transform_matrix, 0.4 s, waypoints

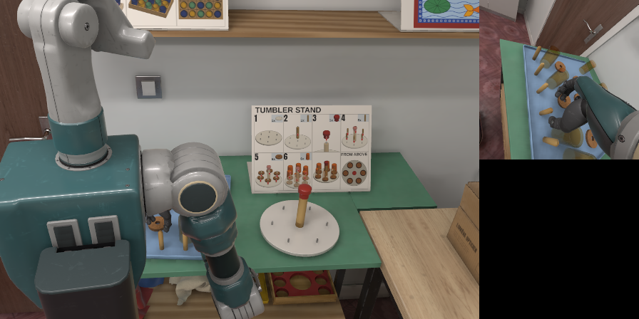R 422 -97 1001, -2 -1 -100, 75 66 -2, 45, tips 15 17 124, 24 76 125, 7 77 126, -10 40 66, -21 39 59. Base. Camera -535 -111 1867, 81 -18 -56, -19 -98 4
matrix: -0.664 0.747 -0.017 0.422 0.748 0.664 -0.012 -0.097 0.003 -0.020 -1.000 1.001; gripper: 0.045; thumb: 0.015 0.017 0.124; index: 0.024 0.076 0.125; middle: 0.007 0.077 0.126; ring: -0.010 0.040 0.066; little: -0.021 0.039 0.059
base: 0.000 0.000 0.000

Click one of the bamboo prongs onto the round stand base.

matrix: -0.671 0.742 -0.016 0.420 0.742 0.671 -0.011 -0.101 0.003 -0.019 -1.000 0.968; gripper: 0.031; thumb: 0.015 0.024 0.124; index: 0.024 0.068 0.125; middle: 0.007 0.068 0.126; ring: -0.010 0.040 0.065
